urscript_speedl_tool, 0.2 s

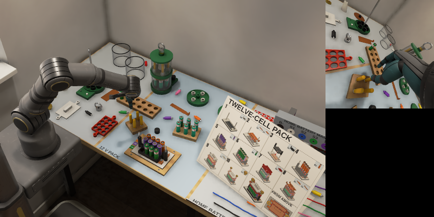R -129 1087 1161, 0 100 -1, -3 1 100, 15, tips 13 20 104, 13 59 105, 5 36 62. Base. Camera 2029, 0 69 72, 100 0 0

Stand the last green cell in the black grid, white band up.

speedl(in_tool([0.077, 0.216, -0.002, 0.01, 0.00, 0.18]), a=5)
rq_move(207)
set_thumb([0.000, 0.000, 0.000])
set_index([0.000, 0.000, 0.000])
set_middle([0.000, 0.000, 0.000])
set_base([0.000, 0.000, 0.00])
